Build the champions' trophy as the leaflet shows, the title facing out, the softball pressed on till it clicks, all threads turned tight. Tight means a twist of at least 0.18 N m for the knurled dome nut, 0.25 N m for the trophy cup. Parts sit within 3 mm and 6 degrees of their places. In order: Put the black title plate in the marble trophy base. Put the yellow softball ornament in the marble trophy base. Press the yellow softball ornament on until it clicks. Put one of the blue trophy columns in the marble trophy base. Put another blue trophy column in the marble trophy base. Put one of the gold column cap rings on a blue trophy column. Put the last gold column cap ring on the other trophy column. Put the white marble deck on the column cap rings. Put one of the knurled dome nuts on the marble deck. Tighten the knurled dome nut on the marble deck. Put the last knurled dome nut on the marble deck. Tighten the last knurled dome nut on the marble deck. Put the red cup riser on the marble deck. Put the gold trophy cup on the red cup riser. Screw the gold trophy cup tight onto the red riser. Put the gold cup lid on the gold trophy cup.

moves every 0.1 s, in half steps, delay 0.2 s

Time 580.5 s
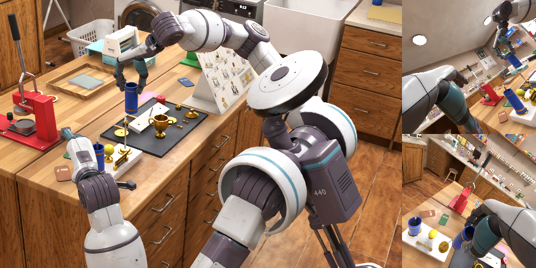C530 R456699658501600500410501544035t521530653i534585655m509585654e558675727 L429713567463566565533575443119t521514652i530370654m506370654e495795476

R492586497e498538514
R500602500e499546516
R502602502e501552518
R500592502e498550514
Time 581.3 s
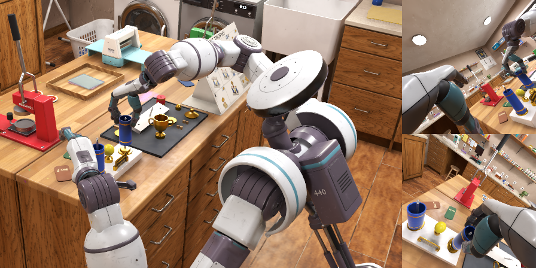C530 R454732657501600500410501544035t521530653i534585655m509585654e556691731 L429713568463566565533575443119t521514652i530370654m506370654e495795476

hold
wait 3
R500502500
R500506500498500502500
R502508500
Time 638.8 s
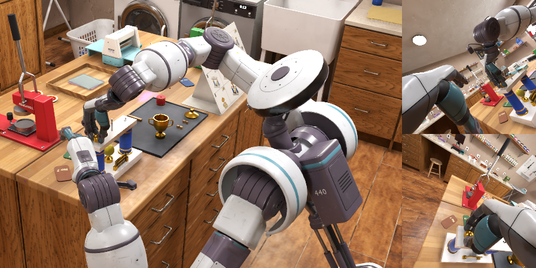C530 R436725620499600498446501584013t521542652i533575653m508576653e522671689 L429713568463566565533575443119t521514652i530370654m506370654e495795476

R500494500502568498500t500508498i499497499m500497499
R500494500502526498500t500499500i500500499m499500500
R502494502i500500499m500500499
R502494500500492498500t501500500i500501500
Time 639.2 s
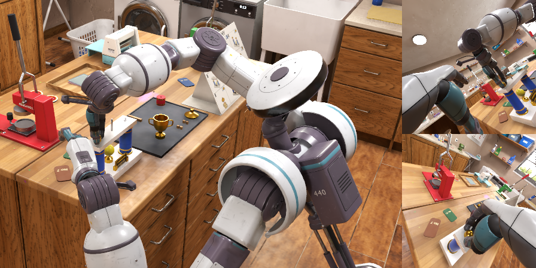C530 R435725620499600500494500600016t520540652i533576654m508577654e517666674 L428713568463566565533575443119t521514652i530370654m506370654e495795476

R502496498500454498500t501501500m500501500
R502498500500412498500t501499499i500503500m500503500e541490571
R504498503500390500500t500494500i500506500m500505500
R504498503500386500500t500493501i500507501m501506501e558516606
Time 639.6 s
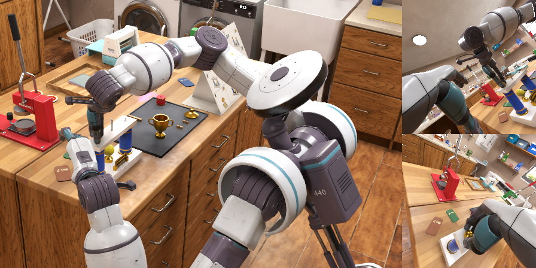C530 R435724620500600500463500593019t521539652i534578654m508580654e521665681 L429713567463566565533575443119t521514652i530370654m506370654e495795477

R502500502498384500500i500504501m501503501
R502502502498386500500e552556606
R501502504496394501500m500499500e553546589
R502500502496404501500
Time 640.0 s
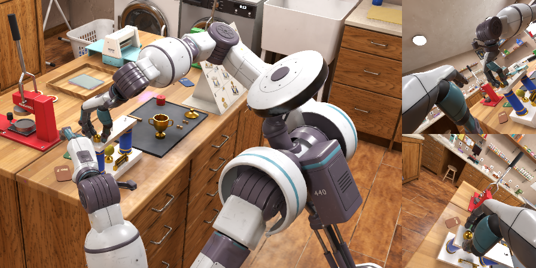C530 R436724620501600502406500535032t521532653i534584654m509584654e531672702 L429713568463566565533575443119t521514652i530370654m506370654e495795477

R502500502496410499500e525562557
R500502502496414499500
R497502504496418499500
R497504504496420497500
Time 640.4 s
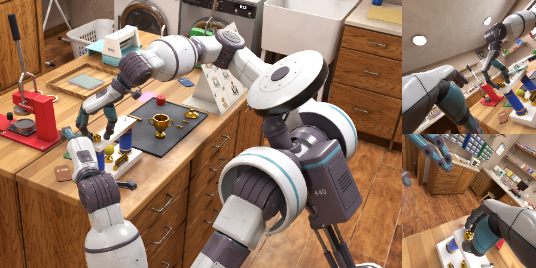C530 R436723620500600501405500469032t521532653i534584654m509584654e537683714 L429713568463566565533575443119t521514652i530370654m506370654e495795477

R498502502498418498500e476570498
R498502502498418498500
R498502500498418498500e460548471
R498502500499416496500e452532456
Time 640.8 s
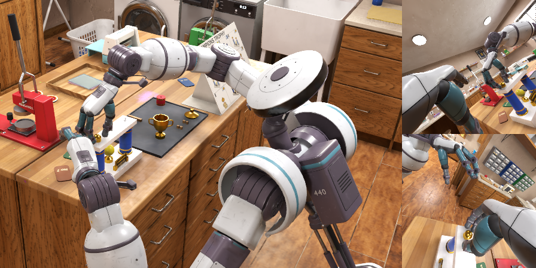C530 R436724621499600501439500421032t521532653i534584654m509584654e533697714 L429713568463566565533575443119t521514652i530370654m506370654e495795476

R498502500501412496500
R498502498501402496500
R498504498501404496500t500503500i500499500m500498500e431514412
R499502496501438496500t500506500i500495500m500495500
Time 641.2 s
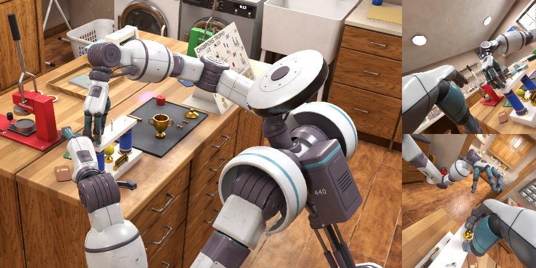C530 R436724621499600500499500400031t521532653i534584654m509584654e522705703 L429713568463566565533575443119t521514652i530370654m506370654e495795477

R500502498i500492500m500492500
Rt500505500i500496500m500495500
R504500501500510498500t500505500i500495500m500495500
R500500498500550500500t500505500i500496500m501500500
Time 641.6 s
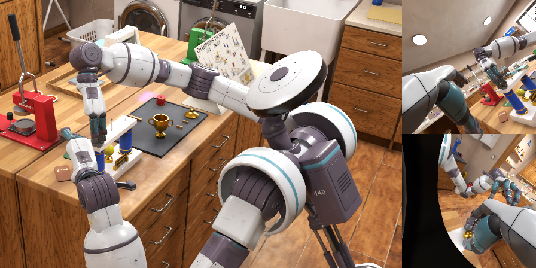C530 R435724621500600500526500403019t521538653i534577654m509577655e516705695 L429713568463566565533575443119t521514652i530370654m506370654e495795476

R500500500500586500500t501507497i499497499m500497498e560488578
R504498503498598502500t503521493i498493497m499492496e574458585
R504498501498596502500t504529489i497487495m499487495e572440570
R502496498498590502500t504530488i498485494m499486494
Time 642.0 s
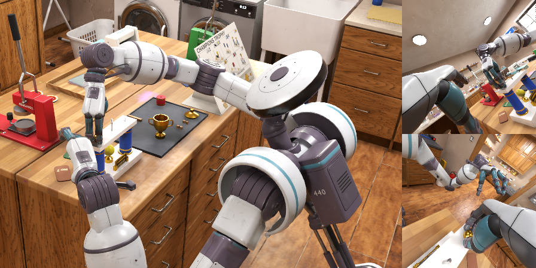C530 R435725621501600501476501403015t521540653i534577654m509576654e526701707 L429713568463566565533575443119t521514652i530370654m506370654e495795477

R503496496497584504500t504530488i498483494m499486494e555428535
R503496496497582504500
R503494496497580504500t504531487i497485495
R501494496500578502500t504530488i497486495e525414486
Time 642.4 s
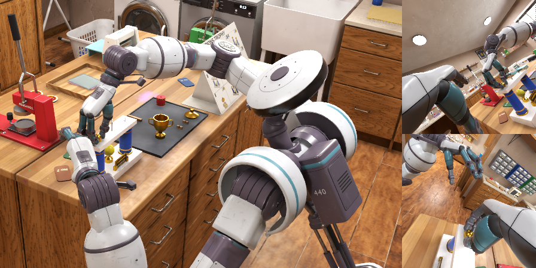C530 R436725621501600500423501436013t521542653i534575654m508574653e537686715 L429713568463566565533575443119t521514652i530370654m506370654e495795477

R501494496500578502500t504528489i497487495m500488494e510424473
R499494496500584502500t503526490i497488496m500488495e484472471
R499494496500592502500t503525490m500489495e466492462
R499494496500598502500t503524491
